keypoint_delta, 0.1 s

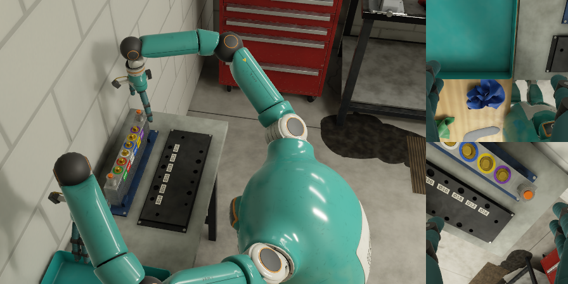R -247 1082 1151, 2 100 2, -42 -1 91, 126, tips 0 -74 146, 12 73 147, -12 73 147. L -292 971 589, 0 100 0, 24 0 97, 126, tips 0 75 145, 12 -74 147, -12 -74 147. Base. Camera 1305, 0 74 67, 100 1 0

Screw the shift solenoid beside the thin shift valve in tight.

R516483475554498544448502459t500499500i500500500m500500500 L500500500 B500500500
